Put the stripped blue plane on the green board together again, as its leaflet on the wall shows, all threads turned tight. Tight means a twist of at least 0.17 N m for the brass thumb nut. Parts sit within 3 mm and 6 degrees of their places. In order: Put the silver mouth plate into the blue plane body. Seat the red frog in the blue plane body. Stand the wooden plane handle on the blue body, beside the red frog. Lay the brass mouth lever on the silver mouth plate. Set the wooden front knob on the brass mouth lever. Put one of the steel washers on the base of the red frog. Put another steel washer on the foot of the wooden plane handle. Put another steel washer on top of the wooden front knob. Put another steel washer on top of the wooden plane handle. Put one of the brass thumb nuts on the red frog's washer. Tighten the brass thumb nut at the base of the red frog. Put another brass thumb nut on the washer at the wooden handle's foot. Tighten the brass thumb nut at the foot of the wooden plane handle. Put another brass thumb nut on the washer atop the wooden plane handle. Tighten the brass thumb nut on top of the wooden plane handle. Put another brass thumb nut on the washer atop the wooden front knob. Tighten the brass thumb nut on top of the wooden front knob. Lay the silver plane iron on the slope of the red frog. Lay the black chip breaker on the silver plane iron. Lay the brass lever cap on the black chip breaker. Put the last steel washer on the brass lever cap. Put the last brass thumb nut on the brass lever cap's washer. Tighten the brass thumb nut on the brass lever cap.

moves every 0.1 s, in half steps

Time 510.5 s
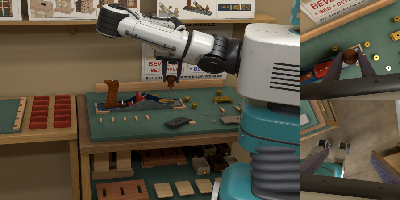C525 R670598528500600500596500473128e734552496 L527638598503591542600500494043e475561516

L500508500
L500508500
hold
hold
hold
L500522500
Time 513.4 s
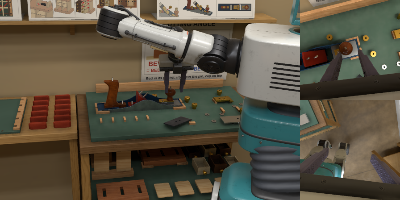C525 R670598528500600500596500473128e734552496 L531647590502593536599493512049e475563519

L570520453480452486500
L577526458477446488500
L579526468475444489500
L576522479473442490500e562630591
L570518485475446493500
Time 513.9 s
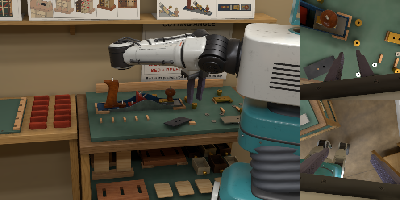C525 R670598528500600500596500473128e734552496 L552653580500599515579491561037e483596541

L558514489479454496500
L545512490483462498500e544534544
L533510490487472498500e529510530
L520508491493484500500
L509504495497494499500
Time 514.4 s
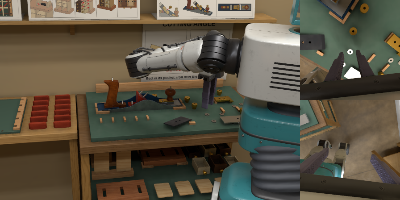C525 R670598528500600500596500473128e734552496 L563656577499600500556500583037e495606552

hold
hold
hold
L500512500500500500492
L500524500
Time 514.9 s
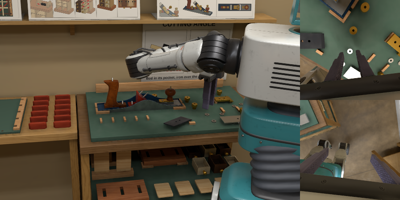C525 R670598528500600500596500473128e735552496 L563657577500600500555500583037e495607552

L500530500
L500532500
L502530499
L500524500
L500516500
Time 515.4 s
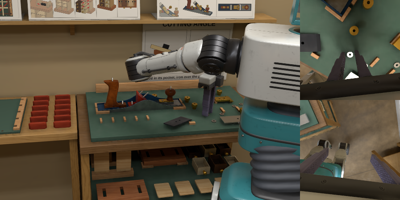C525 R670598528500600500596500473128e735552496 L563665577500600500555500583029e494609550

L500510500
hold
L500504500500500500471
hold
hold
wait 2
